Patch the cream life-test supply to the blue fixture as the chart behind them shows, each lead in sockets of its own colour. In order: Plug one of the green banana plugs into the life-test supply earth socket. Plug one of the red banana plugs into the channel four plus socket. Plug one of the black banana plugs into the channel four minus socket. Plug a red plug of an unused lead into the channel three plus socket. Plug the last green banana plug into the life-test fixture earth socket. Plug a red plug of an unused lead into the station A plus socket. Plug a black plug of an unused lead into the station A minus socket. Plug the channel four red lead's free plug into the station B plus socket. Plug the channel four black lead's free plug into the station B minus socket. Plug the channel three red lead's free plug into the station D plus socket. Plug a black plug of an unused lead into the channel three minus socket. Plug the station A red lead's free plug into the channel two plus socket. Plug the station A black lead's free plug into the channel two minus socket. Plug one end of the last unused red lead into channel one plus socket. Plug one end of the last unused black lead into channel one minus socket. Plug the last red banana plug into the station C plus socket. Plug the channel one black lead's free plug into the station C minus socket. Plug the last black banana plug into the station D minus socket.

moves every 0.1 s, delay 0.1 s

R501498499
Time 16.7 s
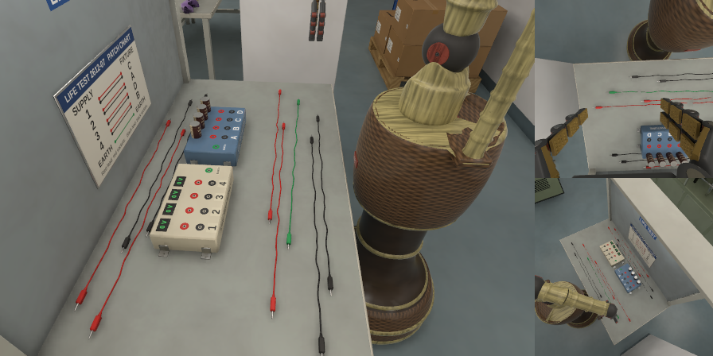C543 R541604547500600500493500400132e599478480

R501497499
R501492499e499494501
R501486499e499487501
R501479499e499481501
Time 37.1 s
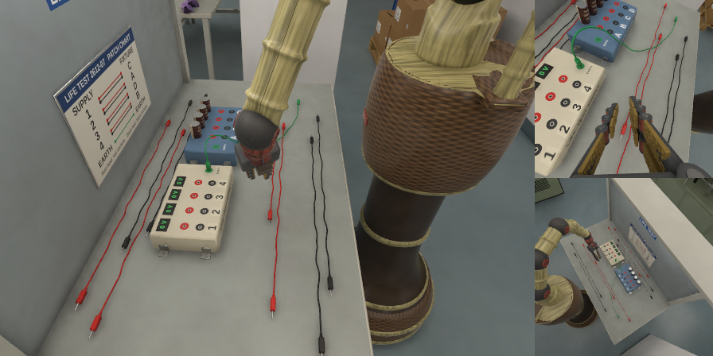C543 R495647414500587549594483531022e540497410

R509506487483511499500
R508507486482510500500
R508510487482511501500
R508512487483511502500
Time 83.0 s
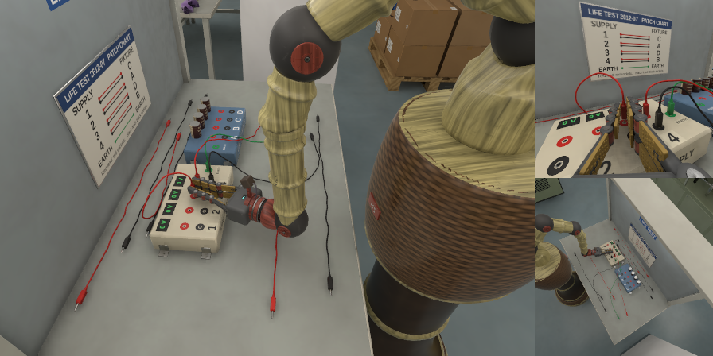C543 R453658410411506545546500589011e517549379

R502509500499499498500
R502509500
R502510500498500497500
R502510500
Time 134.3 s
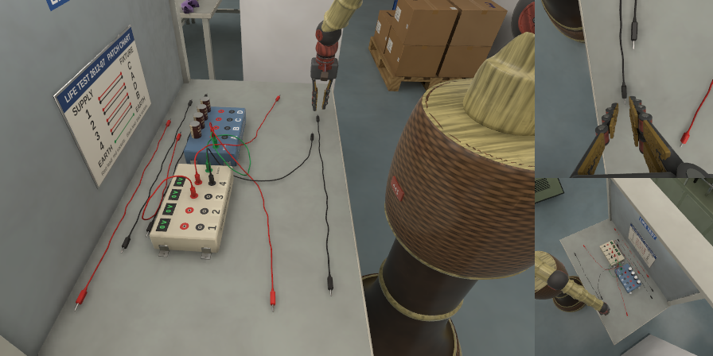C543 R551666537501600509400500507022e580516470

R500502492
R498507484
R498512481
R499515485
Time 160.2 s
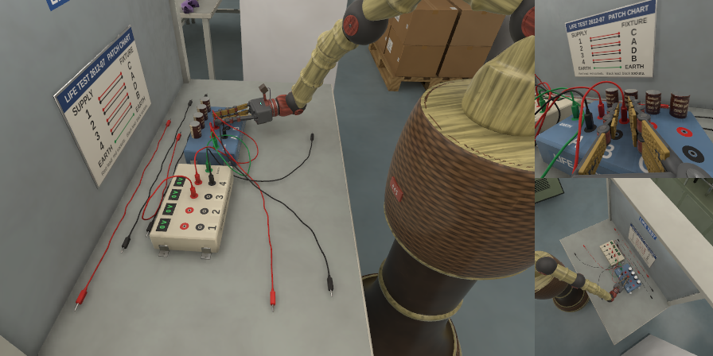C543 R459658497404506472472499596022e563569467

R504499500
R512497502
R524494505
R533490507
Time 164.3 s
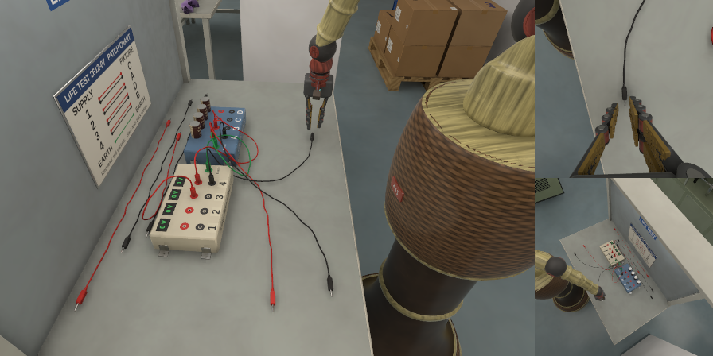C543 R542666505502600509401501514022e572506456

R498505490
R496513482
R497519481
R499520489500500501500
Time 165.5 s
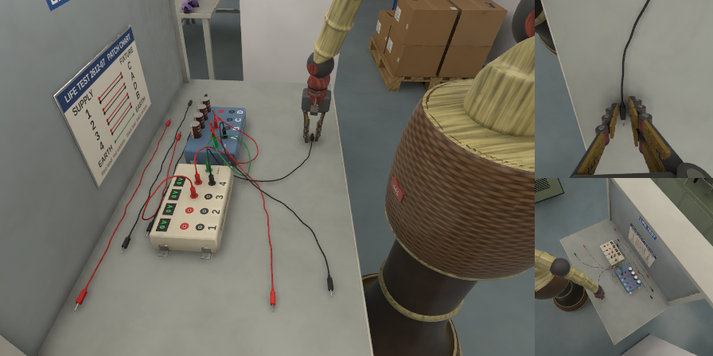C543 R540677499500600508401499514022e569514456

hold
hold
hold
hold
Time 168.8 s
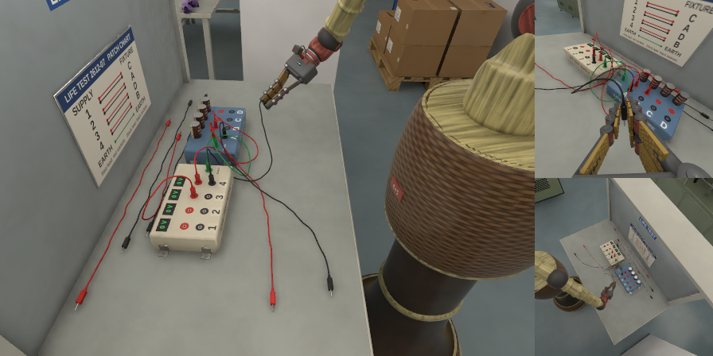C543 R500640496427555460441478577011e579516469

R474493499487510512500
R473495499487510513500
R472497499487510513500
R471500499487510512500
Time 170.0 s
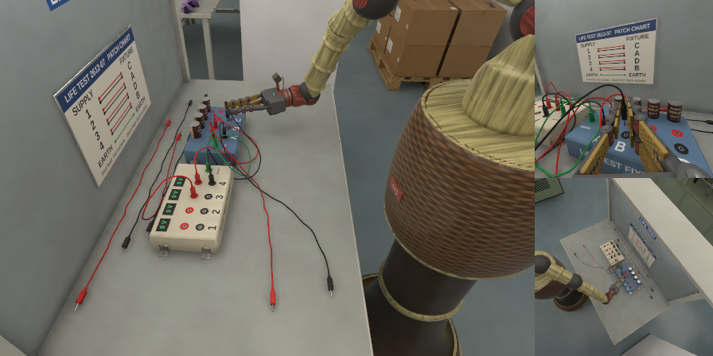C543 R470650496404506472472499596011e567554470

R498504499
Re501507496
hold
hold
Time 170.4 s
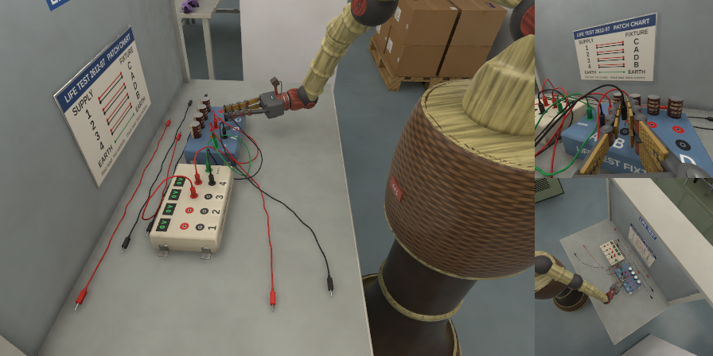C543 R469652496404507472472499596011e567558469

hold
R502502499
R502505499
R502506499
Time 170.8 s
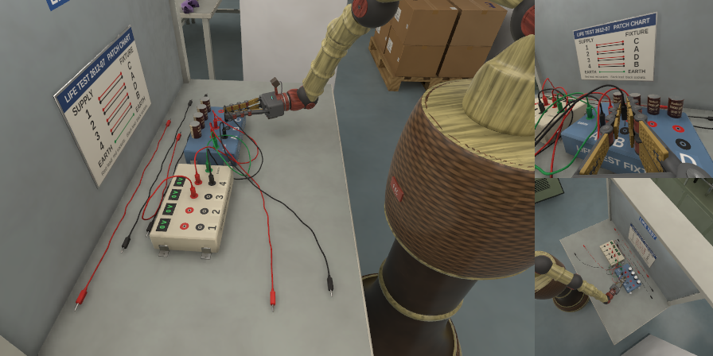C543 R469652496404507472472499596011e567559469

R502505499
R502503499
R501503499
R501502499
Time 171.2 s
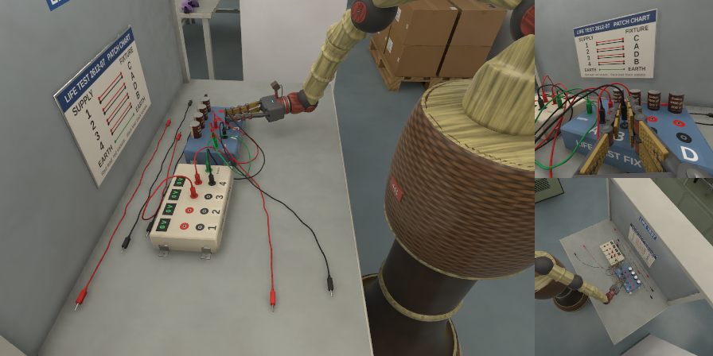C543 R469656496404506472472499596011e567562469

R501502499
R502500499
hold
hold
R501503499501500498500
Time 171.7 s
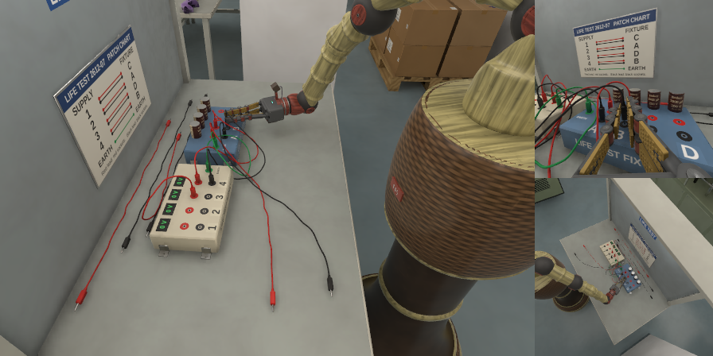C543 R469657496404506472472499596011e567564469

R501507499
R502509499
R502509499500501498500
R502510498501501497500
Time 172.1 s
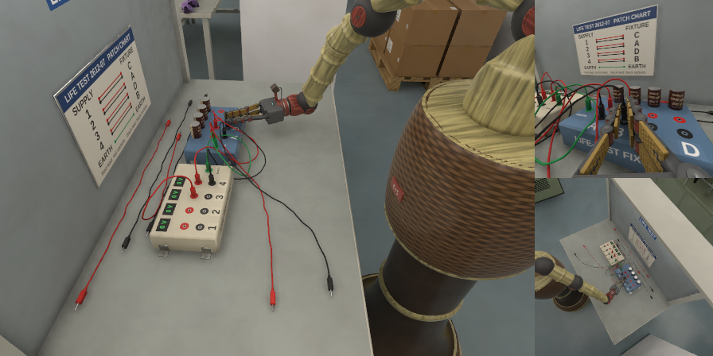C543 R469658496404507472472499596011e567565469

R502512498
R502512498501500497500
R502512498501500496500
hold
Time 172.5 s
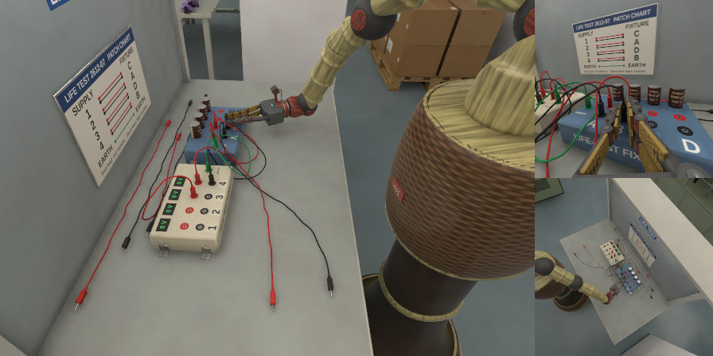C543 R469660496404507472472498596011e567567469

hold
R502508498500501497500
R502503499500501498500
R502500499500501499500
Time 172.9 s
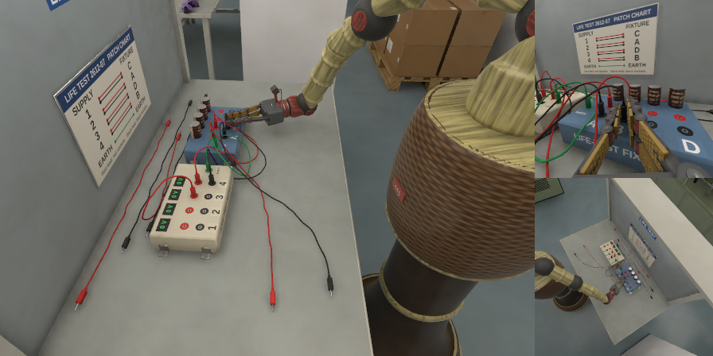C543 R469660496404507472472498596011e567567469

R502498499500501500500
R502497499
hold
hold
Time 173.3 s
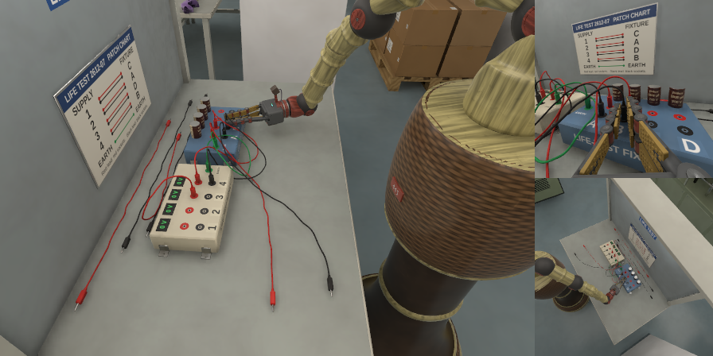C543 R469660496404507472472499596011e567566469

R502497500500500500511
hold
hold
hold
hold
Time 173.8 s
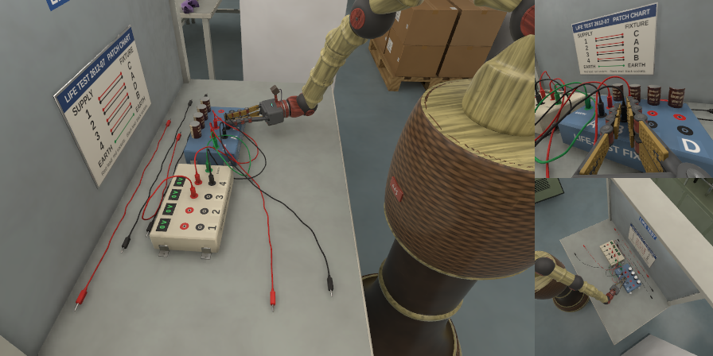C543 R469660496404507472472499596011e567566469

hold
hold
hold
R505497500
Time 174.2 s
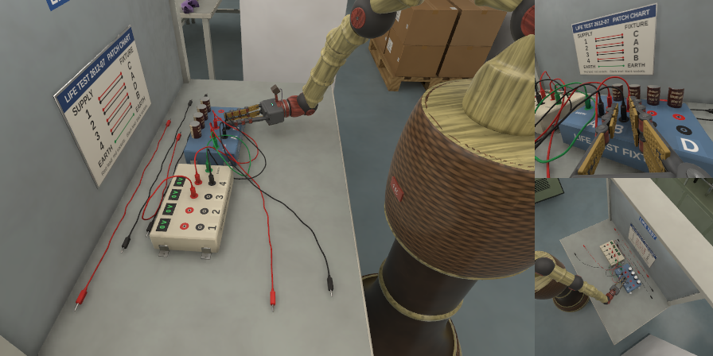C543 R469659497404507472472499596022e567565469

R513496502
R522493505
R531489507
R533483506503498498500
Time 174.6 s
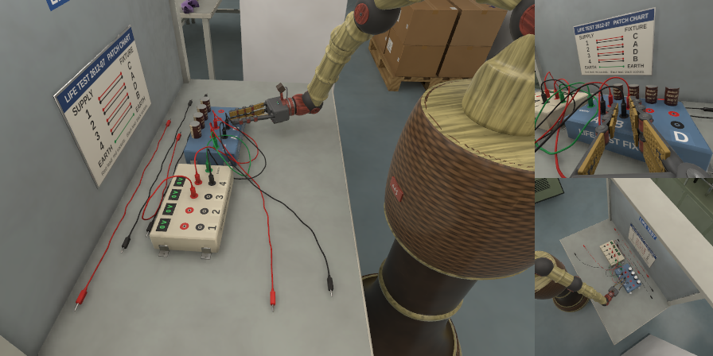C543 R476658498404507473473499596022e570564470

R528475504508494494500
R521470500512491491500
R515469497513490490500
R512471493513490489500
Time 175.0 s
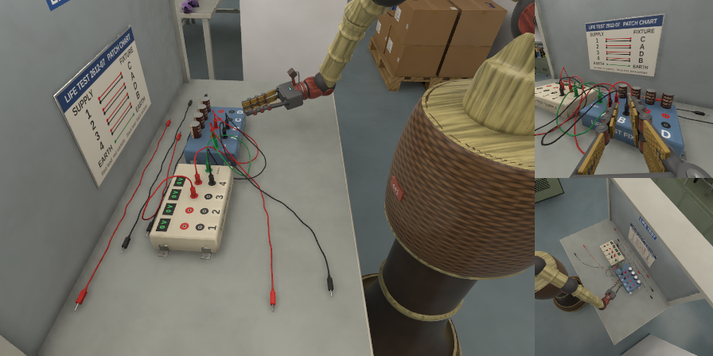C543 R486648500408519467465490593022e576548473

R509472490514489489500
R506473487514489489500
R504475486514489489500e497459483
R503477484513490489500
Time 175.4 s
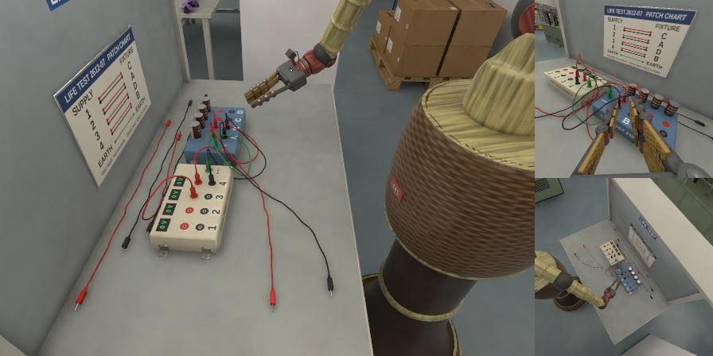C543 R490638496417540461450480584022e576527470

R502479482513490489500
R501481481513490489500
R499482480514490489500
R499483480514490489500
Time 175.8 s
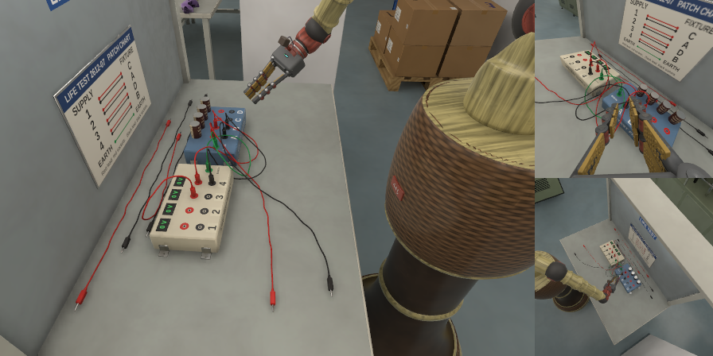C543 R490630489430560461436473572022e575509461

R499484479513490489500
R498484480513490490500
R497485479513490490500
R497486478513490489500
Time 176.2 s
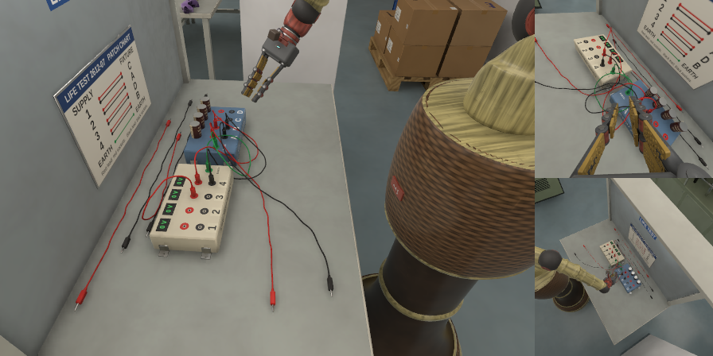C543 R489625481444575465425471559022e572495451

R497487478513490489500
R496488478513490489500
R496488477513491489500
R495488477514491489500
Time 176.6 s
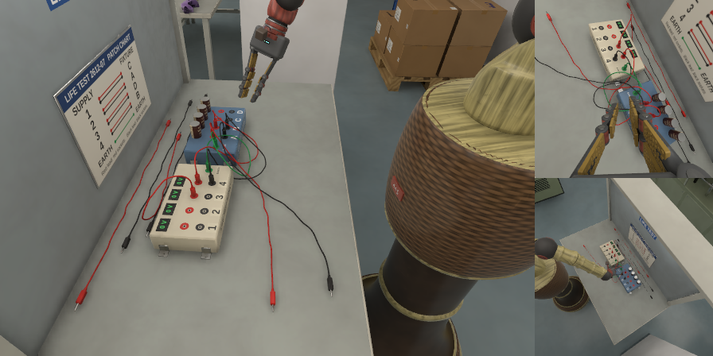C543 R487620472461588474413474542022e568484440

R496488476513490489500
R495489475513490490500
R495489475513491490500
R495490475512492490500
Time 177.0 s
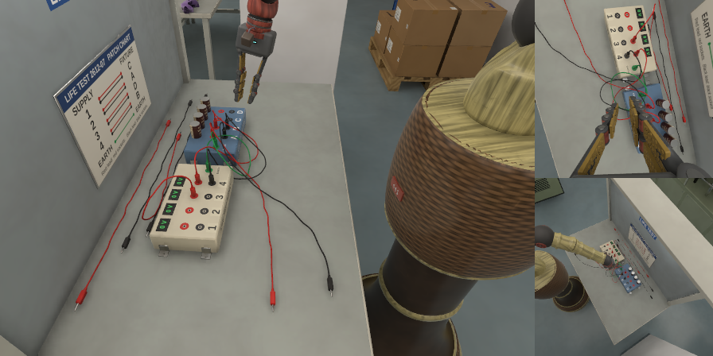C543 R484616461480597490404482523022e563476429

R495491477510493491500
R495492480509494493500
R496493482508494494500
R497493485506495495500
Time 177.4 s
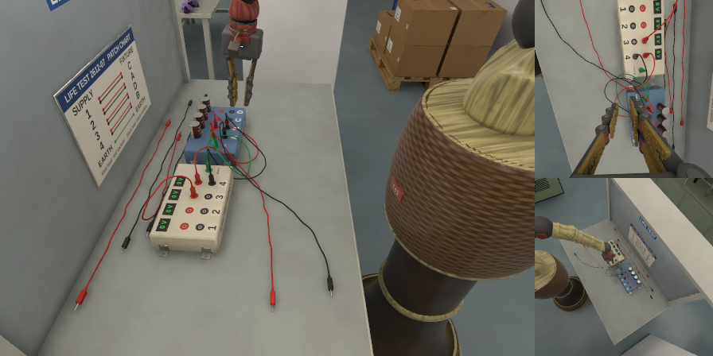C543 R482613452492600504401491512022e559473419

R499495488504497496500
R500496492502498498500
hold
R501498499
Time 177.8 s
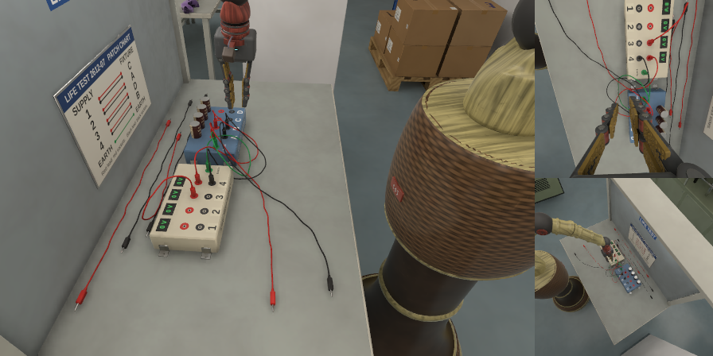C543 R481611448496600509400496507022e557472415

hold
hold
hold
hold
B500494500
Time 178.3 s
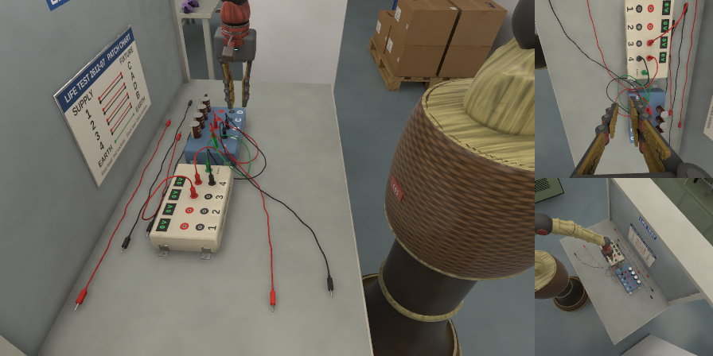C543 R481611448496600509400496507022e557472415

B500483500
B500471500
B500461500
B500452499
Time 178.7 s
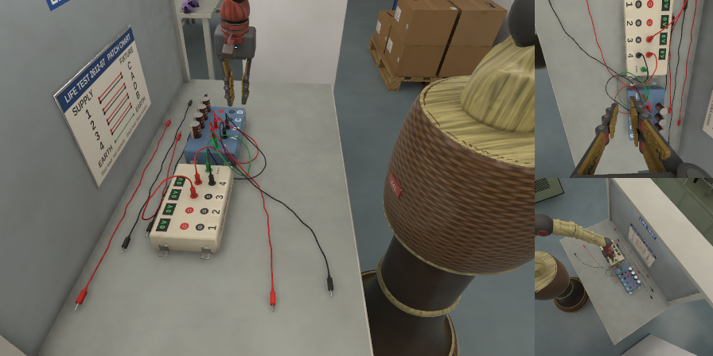C543 R480611451496599509400495507022e556472421

B500446499
B501443500
B501443500
B500446500
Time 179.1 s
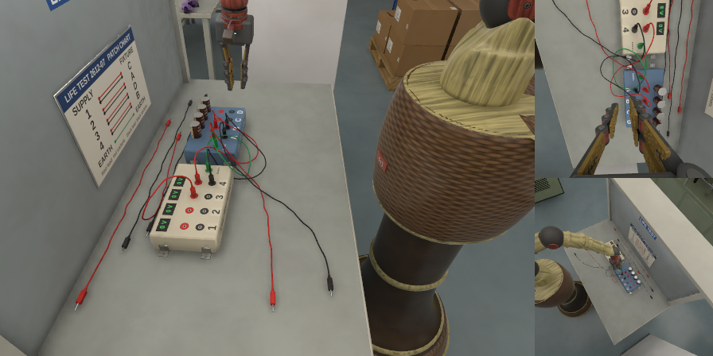C543 R478611476496600509400496507022e554472443

B500452499
B500460499
B500470500
B500481500
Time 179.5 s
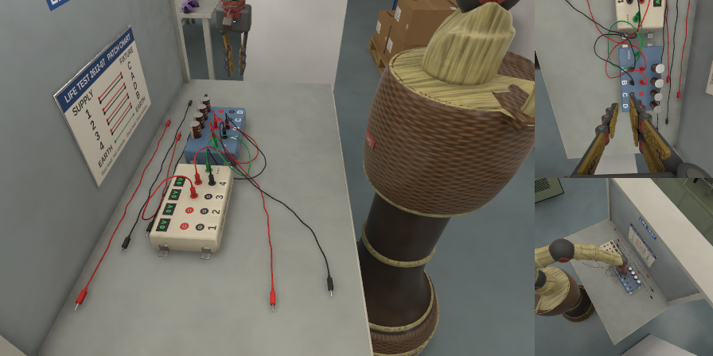C543 R476612497496600508400496507022e552472463

hold
hold
hold
hold
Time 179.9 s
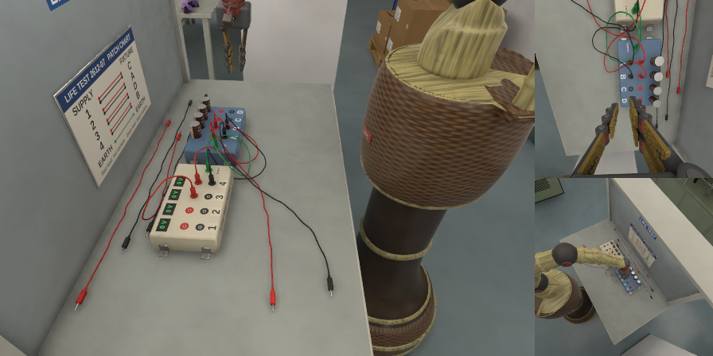C543 R476611501496600509400496507022e552472467

hold
hold
hold
hold
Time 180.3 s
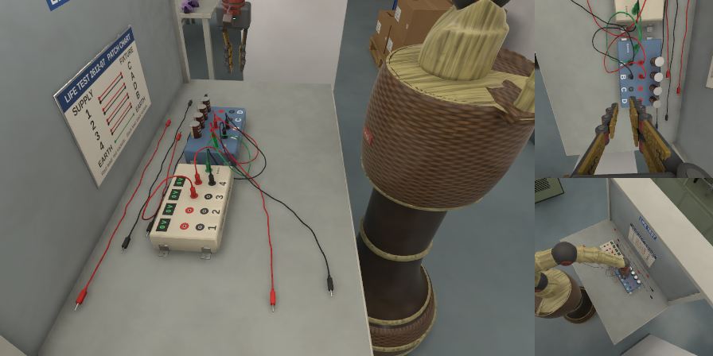C543 R476612501496600509400496507022e551472468

hold
R494500499
R484502500
R473504501
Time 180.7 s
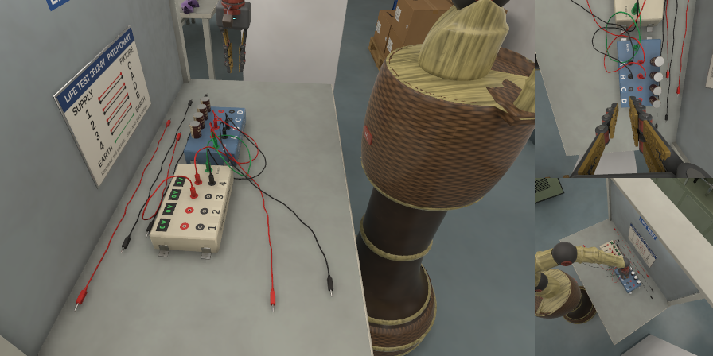C543 R475612501496600509400496507022e551473468

R465507502
R458511502
R453514502
R452517501
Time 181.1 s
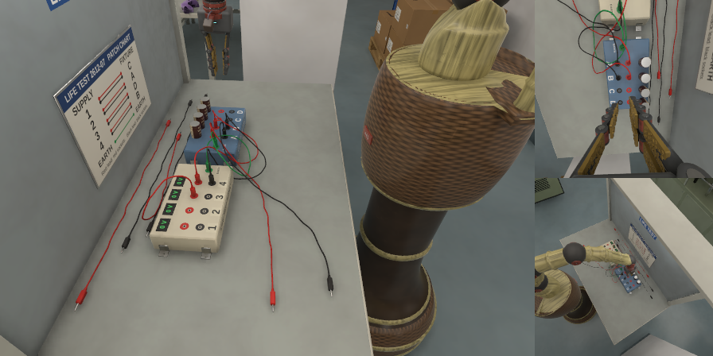C543 R463615502497600509400496508022e540481469

R453521501
R455526501
R457531502
R461536502
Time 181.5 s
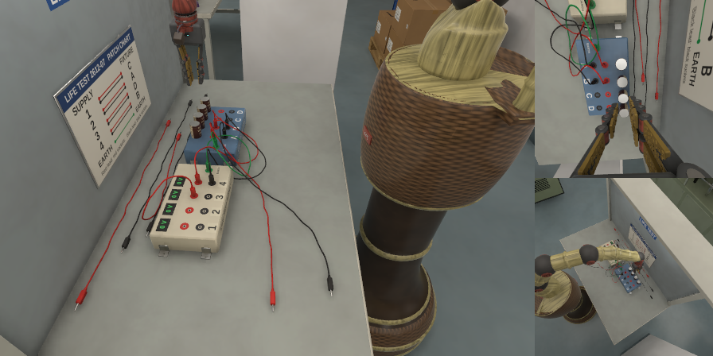C543 R440625503498600508400497507022e526498471

R466540501
R474543500
R481544500
R488542500
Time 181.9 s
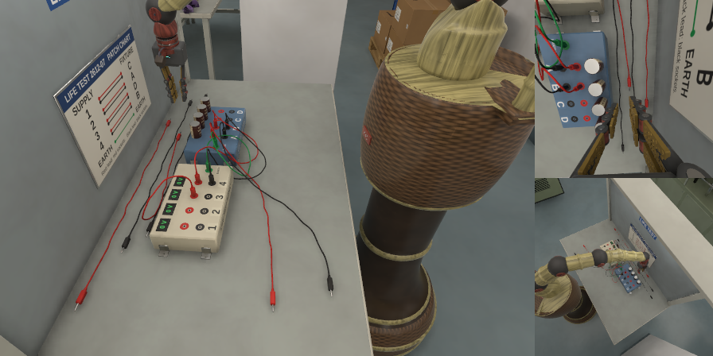C543 R424642504498600508400497508022e515520473

R493537499
R497531499
R499525499
R501518500
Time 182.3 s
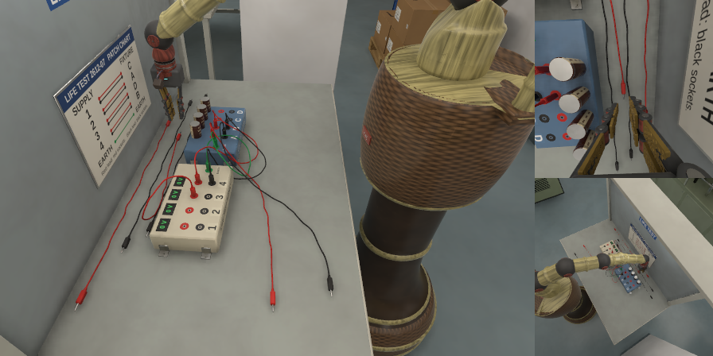C543 R420659504497600508400497507022e511537473

R502512500
R501505500
hold
hold
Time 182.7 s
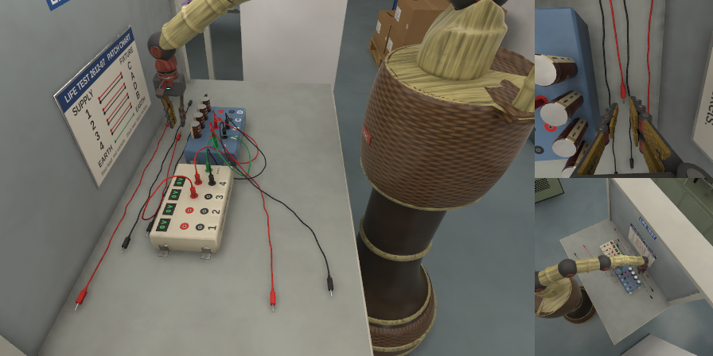C543 R420666504497600509400496507022e511543473

hold
hold
hold
R501503490501500500495
R501508481
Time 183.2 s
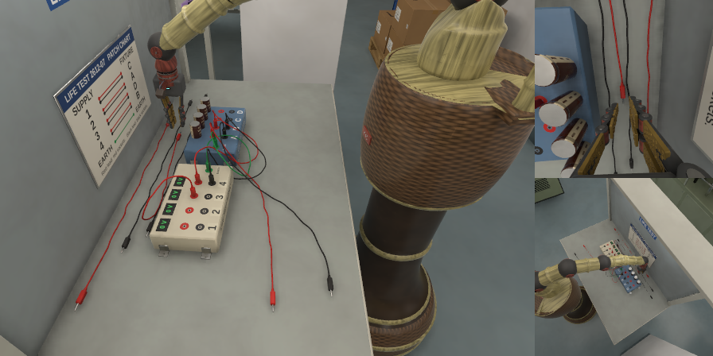C543 R420666504496600509400496507022e511543473

R502513479500499499500
R501514485
R501513492
R502510496
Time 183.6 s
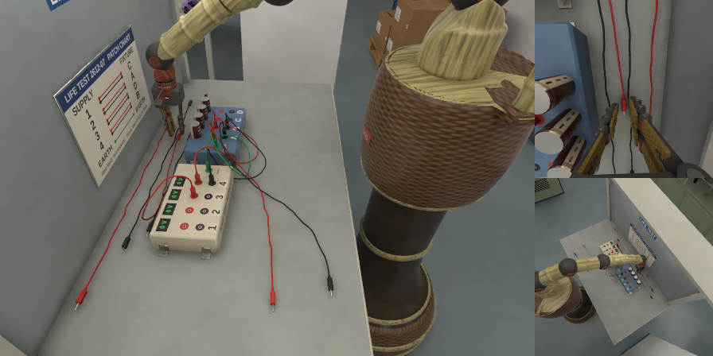C543 R419671497497600509400497507021e510547470

R501504499
R503501499
R507498499
R512498498
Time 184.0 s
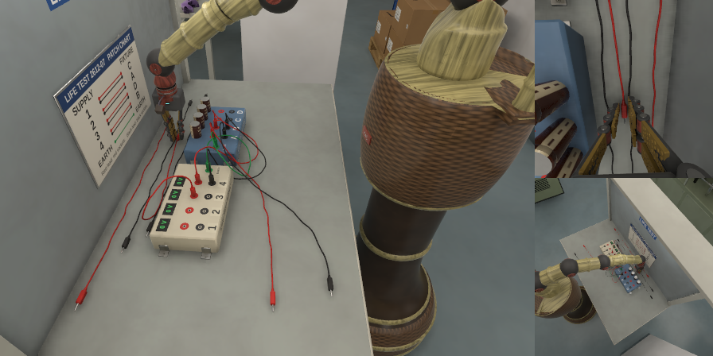C543 R420675497497600509400497507017e509550469

R509499499
R506502499
R502504499
R501504499
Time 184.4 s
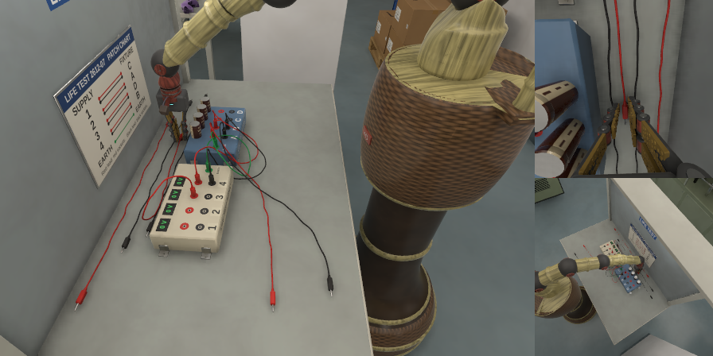C543 R422676496497600509400496507017e510548470

hold
hold
hold
hold
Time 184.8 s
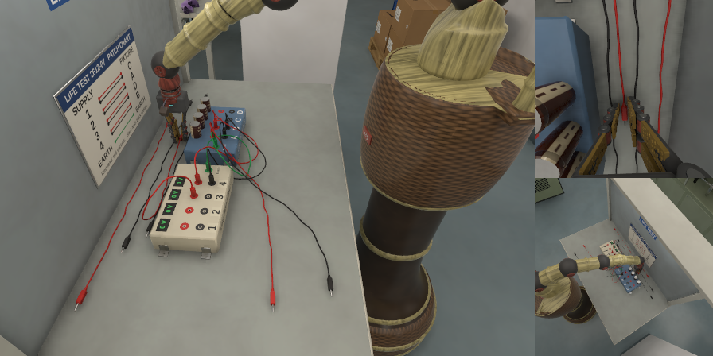C543 R422676496497600509400496507017e510549470

hold
R502500499501500500492
R502500499501500500492
R502501499500500500492
hold
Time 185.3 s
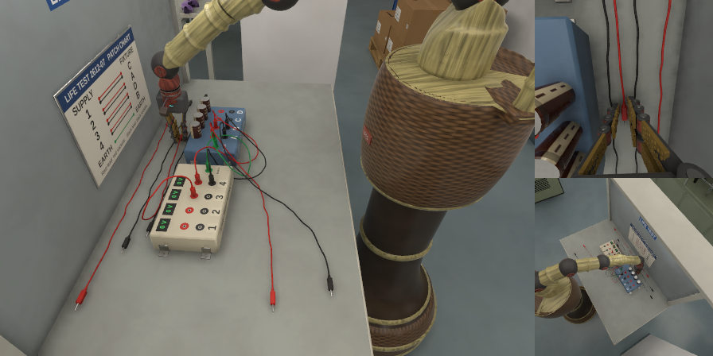C543 R422676496497600509400496506017e510549469

R503500499500500500485
hold
hold
hold
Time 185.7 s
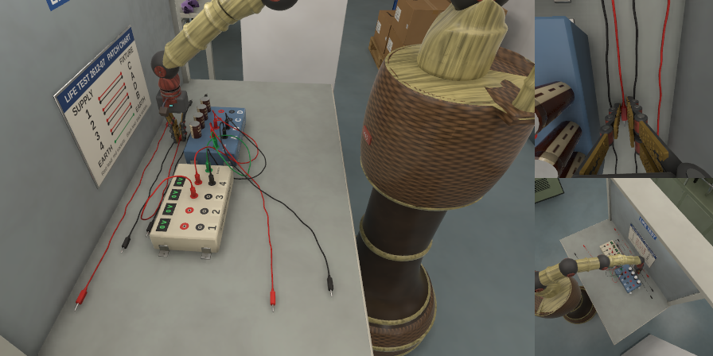C543 R422677497496600509400496507012e510549470

hold
hold
hold
hold
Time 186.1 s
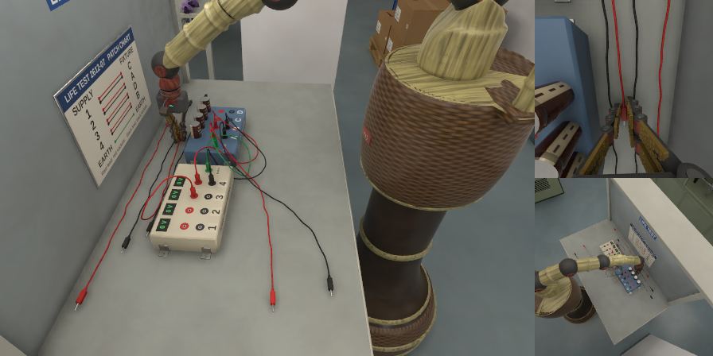C543 R422677497496600509400496507011e510549470

R503490499
R504479499
R502465499
R504457499
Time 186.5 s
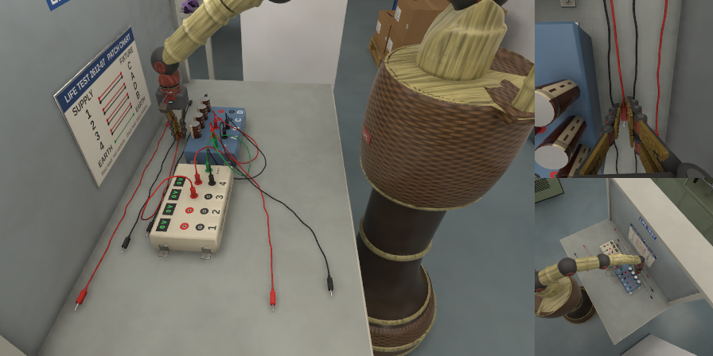C543 R422673497496600509400496506011e510545469

R507449499
R510445500
R516446501e513462500
R522450502498501501500
